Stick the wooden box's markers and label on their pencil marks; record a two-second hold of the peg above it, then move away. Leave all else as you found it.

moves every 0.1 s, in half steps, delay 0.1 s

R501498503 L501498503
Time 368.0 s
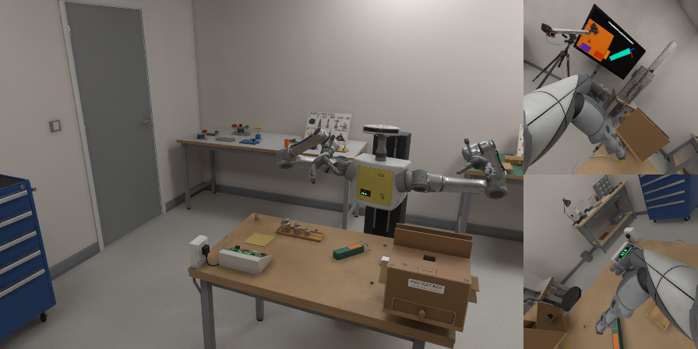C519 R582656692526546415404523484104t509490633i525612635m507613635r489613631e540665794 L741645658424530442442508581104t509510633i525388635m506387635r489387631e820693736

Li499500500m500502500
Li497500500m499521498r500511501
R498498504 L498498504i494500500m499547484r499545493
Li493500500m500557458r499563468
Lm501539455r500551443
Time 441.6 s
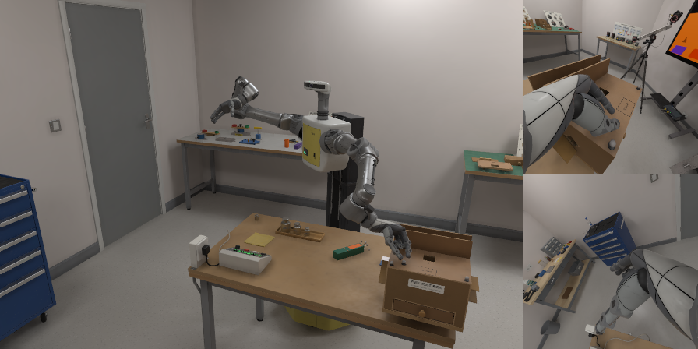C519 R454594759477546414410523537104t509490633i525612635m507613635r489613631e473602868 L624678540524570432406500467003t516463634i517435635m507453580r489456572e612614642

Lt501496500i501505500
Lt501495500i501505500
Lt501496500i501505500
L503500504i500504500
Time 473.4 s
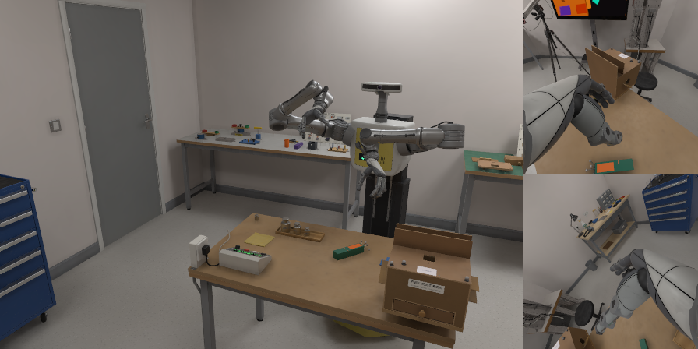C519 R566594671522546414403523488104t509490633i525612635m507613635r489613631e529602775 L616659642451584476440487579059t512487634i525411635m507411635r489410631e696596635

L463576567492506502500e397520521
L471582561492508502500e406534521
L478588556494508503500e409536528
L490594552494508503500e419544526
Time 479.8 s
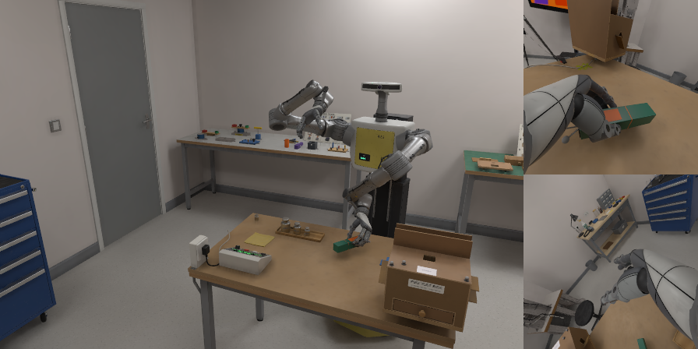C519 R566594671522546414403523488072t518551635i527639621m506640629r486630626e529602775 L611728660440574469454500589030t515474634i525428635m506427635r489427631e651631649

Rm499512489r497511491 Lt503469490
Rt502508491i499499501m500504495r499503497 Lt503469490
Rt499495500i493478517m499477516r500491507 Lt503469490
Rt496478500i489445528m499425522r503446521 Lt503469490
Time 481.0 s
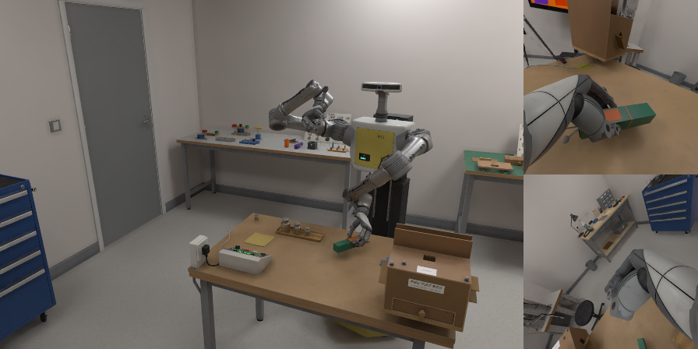C519 R566594671522546414403523488000t523549587i518554635m506547584r489543572e529602775 L611728660440574469454500589030t515474634i525428635m506427635r489427631e651631649

R463560496505508507500i500498499 L514428475500490500500t502469490
R455576494507510508500 L517414468500488500500t502469490
R451582494507512508500i500501500 L520408463500488500500t502469490
R449584493510512508500i500502501 L521406461499488502500t502469490
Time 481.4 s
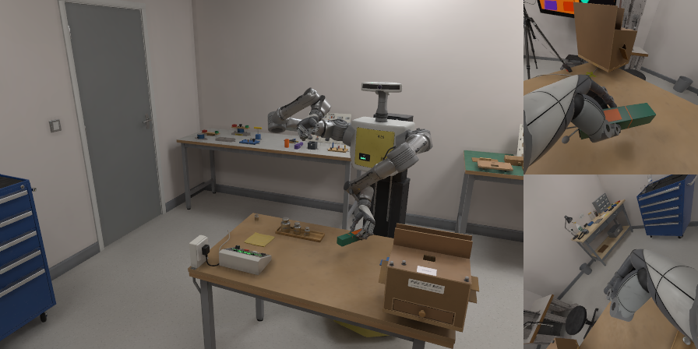C519 R558606670515550415402519494000t523548587i519550634m506547580r489544571e527607778 L614714654443574465448500586030t515474634i525428635m506427635r489427631e657619645

R449586493510512508500 L522406460499486502500t502469490e551416487
R451584494509512509500 L524408456500486500500t502469490
R450584495509512509500 L525408454500488500500t502469490
R449586493507512508500 L527410451500486500500t502469490
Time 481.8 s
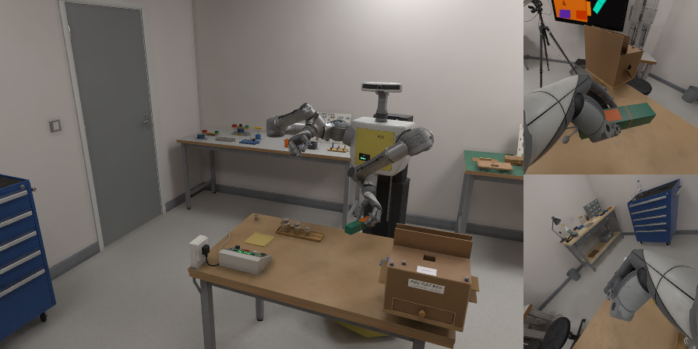C519 R545626668504556417401513504000t523548587i519551634m506547580r489544571e526615780 L619694645446574460440500580030t515474634i525428635m506427635r489427631e669600641

R449584493507512508500 L528414449500486500500t502469490
R451586494509512509500 L529414447497486501500t502469490
R451586494509512509500 L531416444497486501500t502469490
R451586494509512509500 L533420440500488500500t502469490e576454508
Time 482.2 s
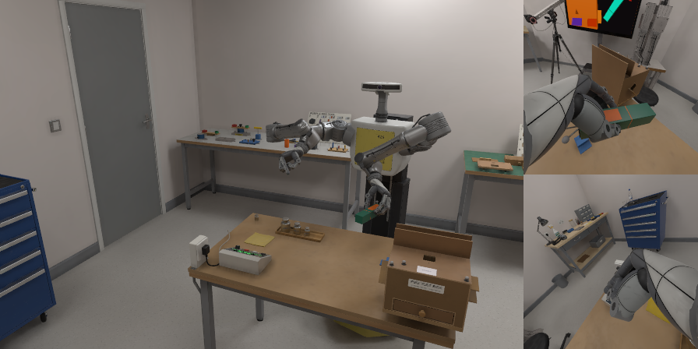C519 R533646666494561421401506513000t523548586i519551634m506547580r489544571e525623780 L625675633451574455432500574030t515474634i525428635m506427635r489427631e685586641

R449584493509514509500 L535426437500488500500t502469490e573462508
R449586493509514509500 L537428433497486501500t502469490e569472508
R452584492507512508500 L538434432497486501500t502469490e565482506
R449586493507512508500 L540440428500486500500t502469490e561488506
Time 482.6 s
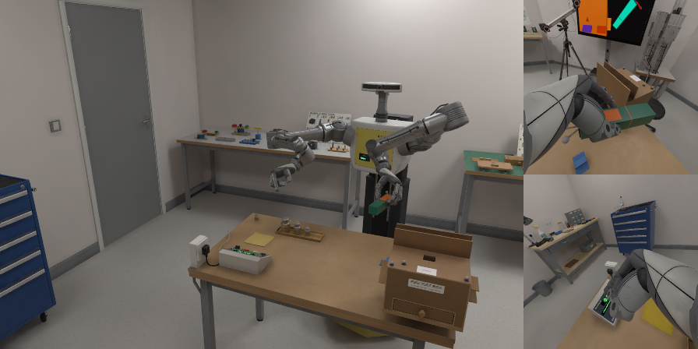C519 R521665665482566427402499522000t523548586i519551634m506547580r489544571e526632777 L632659619455574450425500567030t515474634i525428635m506427635r489427631e703577642

R449586493509512509500 L543448423500486500500t502469490e554494505
R452586492509512509500e517534466 L543456418497486501500t502469490e546500503
R452586492509512509500e517510457 L545464415497488501500t502469490e537506502
R451588494507512508500e520494443 L547476414498488499500t502469490
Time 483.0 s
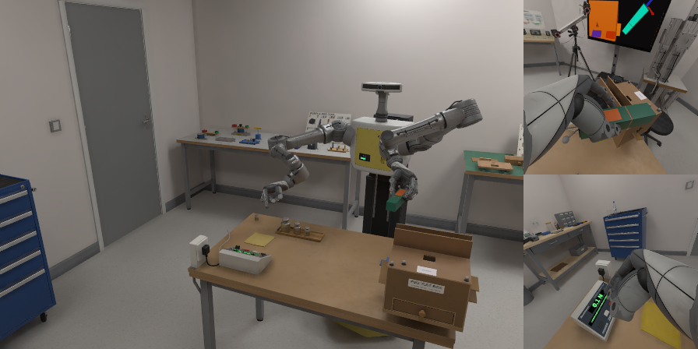C519 R509685663472569433405491530000t523548586i519551634m506547580r489544571e529640772 L641647601461574446419500559030t515474634i525428635m506427635r489427631e716575644

R451584494506512510500e525492438 L550488413500486500500t502469490
R451584494509512509500e533500427 L548500412499486502500t502469490
R454580493510512508500e540508424 L544512419497488501500t502469490
R457570495507512508500e543518430 L539518430497488501500t502469490
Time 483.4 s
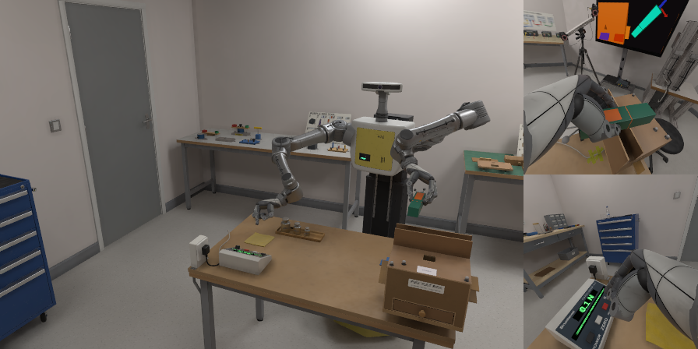C519 R497706661462570440409482537000t523548586i519551634m506547580r489544571e533639760 L652645581466575443414500550030t515474634i525428635m506427635r489427631e723578643

R467554498505510507500e542518441 L530520446497490501500t502469490
R476542498504508505500e540520449 L521518461498494499500t501469490
R485524498e529516464 L513510480498496499500t501469490
L506502494t501469490
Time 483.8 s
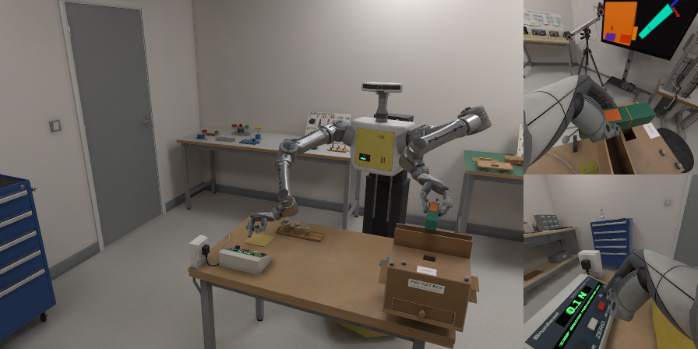C519 R489720660454571446413476542000t523548586i519551634m506547580r489544571e541642748 L659650567471575440410500544030t515474634i525428635m506427635r489427631e723582641

R500496504 Lt501469490
Lt501469490
R501498503 Lt501469490
Lt501469490
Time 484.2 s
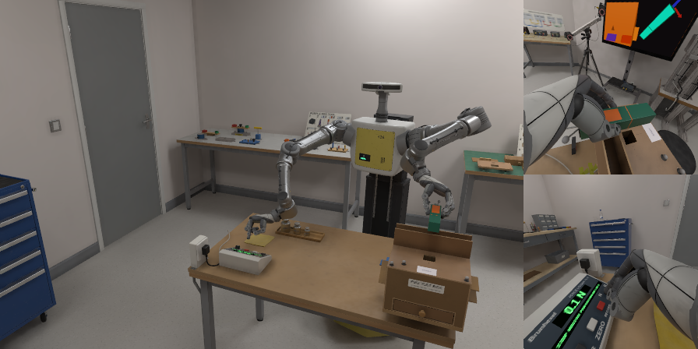C519 R488721660454571446413476543000t523548586i519551634m506547580r489544571e542643746 L660650566471574439410500543030t515474634i525428635m506427635r489427631e723582641

Lt501469490
L498496508t501469490
Lt501469490
R500496504 L497494505t501469490
Lt501469490
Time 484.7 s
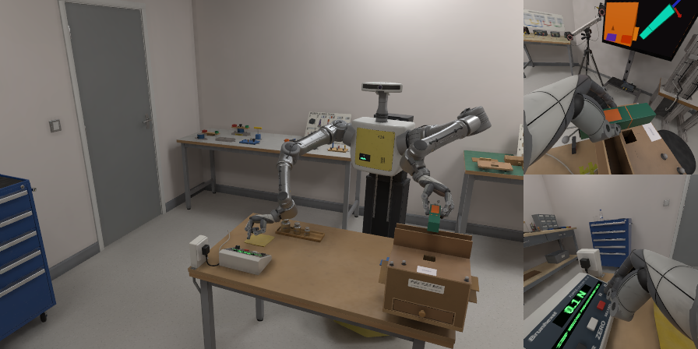C519 R488721660454571446413476543000t523548586i519551634m506547580r489544571e543643746 L659651566471574439410500543030t515474634i525428635m506427635r489427631e723582641

Lt501469490
R502500501 Lt501469490
R497516496e520520477 Lt501469490
R494534490e535526465 Lt501469490
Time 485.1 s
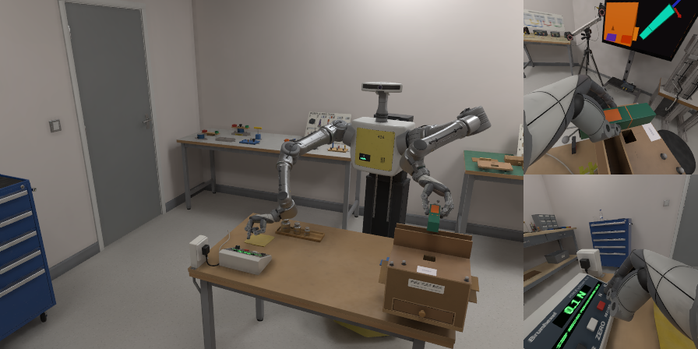C519 R488721660454571446413476543000t523548586i519551634m506547580r489544571e543643746 L659650566471574440410500543030t515474634i525428635m506427635r489427631e723582641

R494542485e546534459 Lt501469490
R494538485e547542460 Lt501469490
R498528492e539536471 Lt501469490
R498516499e529528477 Lt501469490
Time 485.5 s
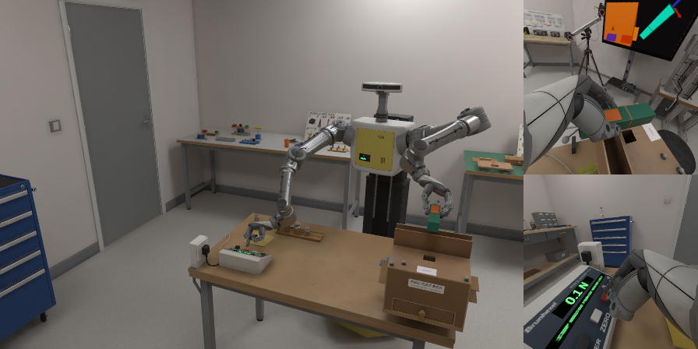C519 R487730656454571446413476543000t523548586i519551634m506547580r489544571e550649739 L659651566471574440410500543030t515474634i525428635m506427635r489427631e723582641

R499510502e524522481 Lt501469490
R500508500e525518484 Lt501469490
Re518516487 Lt501469490
R502502501i499501500 Lt501469490
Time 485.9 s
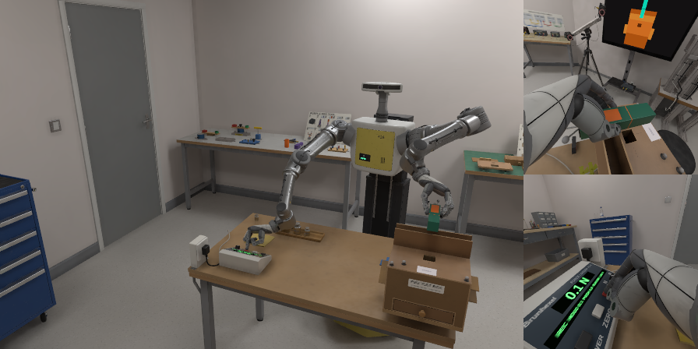C519 R486732655454570446413476543000t523548586i519551634m506547580r489544571e554651736 L659650567471574439410500543030t515474634i525428635m506427635r489427631e723582641

R503494504 Lt501469490r501505499
R504482509 Lt501469490
R506464517i499502501 Lt501469490
R507456520 Lt501469490
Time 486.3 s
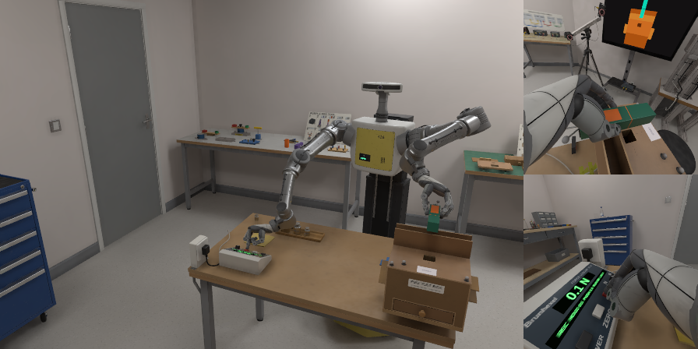C519 R487731655454571446413476543000t523548587i519550634m506547580r489544571e553649736 L659651566471574440410500543030t515474634i525428635m506427635r489427631e723582641

R506468515i500501500 Lt501469490
Lt501469490
Lt501469490
Ri500499500 Lt501469490
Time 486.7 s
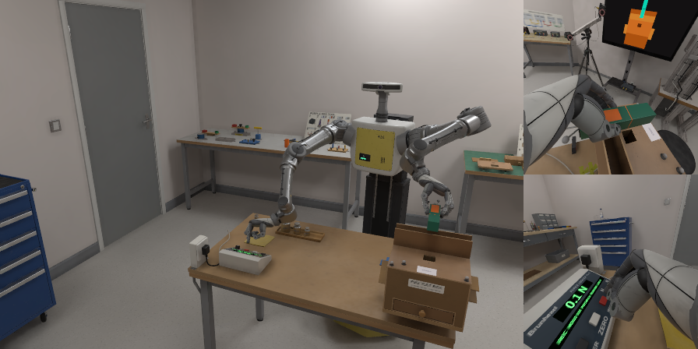C519 R488725658454571446413476543000t523548586i519551634m506547580r489544571e548642739 L659650566471574439410500543030t515474634i525428635m506427635r489427632e723582641

Ri500498500 Lt501469490
Ri500500501 Lt501469490
R502496505 Lt501469490
R501496507 Lt501469490
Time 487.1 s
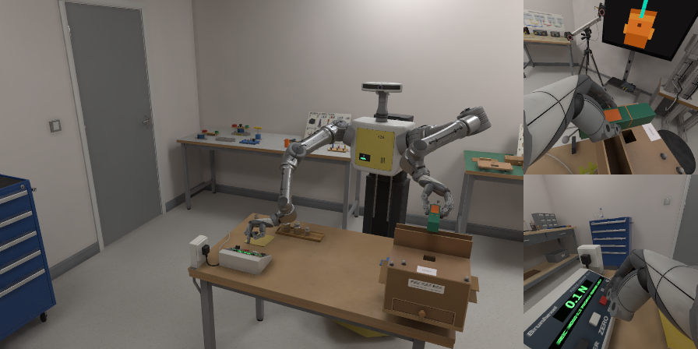C519 R488725658454571446413476543000t523548586i519551634m506547580r489544571e548642739 L659650566471574440410500543030t515474634i525428635m506427635r489427632e723582641

Lt501469490
Lt501469490
Lt501469490
Lt501469490
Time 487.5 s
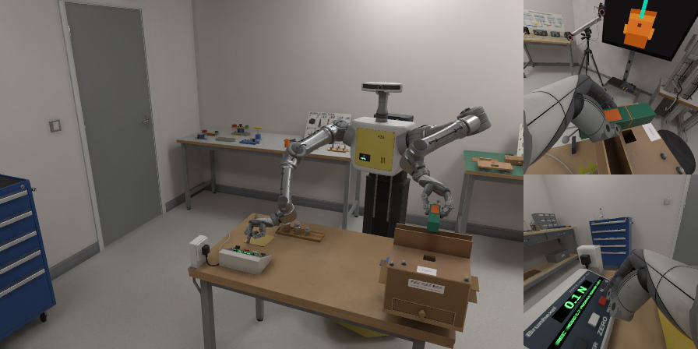C519 R488725658454571446413476543000t523548586i519551634m506547580r489544571e548642739 L659650566471574440410500543030t515474634i525428635m506427635r489427632e723582641

Lt501469490
Lt501469490
Lt501469490m500509497
Lt501469490
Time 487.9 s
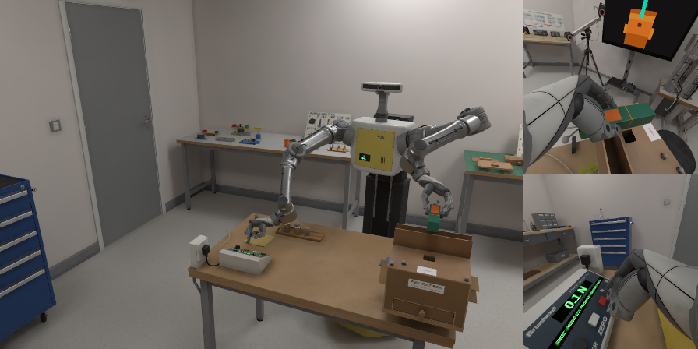C519 R488725658454571446413476543000t523548586i519551634m506547580r489544571e548642739 L659650566471574440410500543030t515474634i525428635m506427635r489427632e723582641

Lt501469490
Lt501469490
Lt501469490
Lt501469490
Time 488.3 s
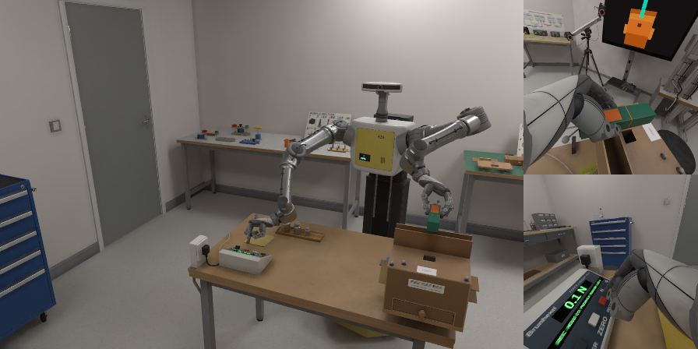C519 R488725658454571446413476543000t523548586i519551634m506547580r489544571e548642739 L659650566471574440410500543030t515474634i525428635m507427635r489427632e723582641

Lt501469490
Lt501469490
Lt501469490
Lt501469490
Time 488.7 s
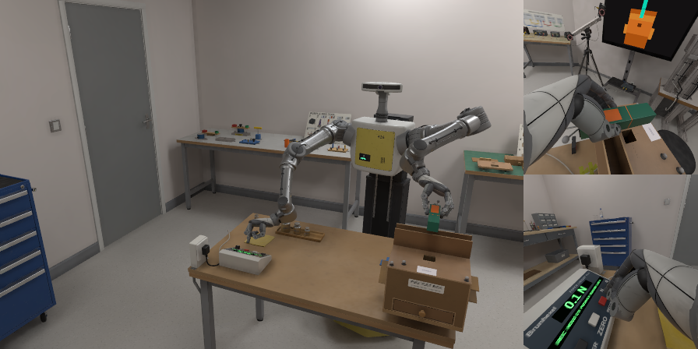C519 R488725658454571446413476543000t523548586i519551634m506547580r489544571e548642739 L659650566471574440410500543030t515474634i525428635m507427635r489427632e723582641

L495490518500502500500t501469490
L481478542500506500500t501469490
L469468565500510500500t501469490
L459468582500512500500t501469490
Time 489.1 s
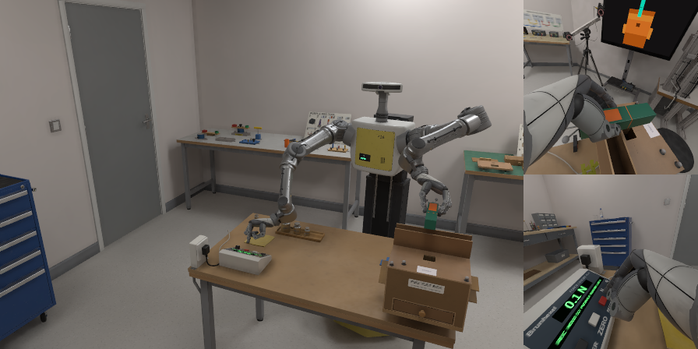C519 R488725658454571446413476543000t523548586i519551634m506547580r489544571e548642739 L657649570470574440411500545030t515474634i525428635m507427635r489427632e723581642

L454478591500512500500t501469490r499505498
L452492595500512500500t501469490
L452506595500512500500t501469490e460484503
L452518595500514500500t501469490r500504499
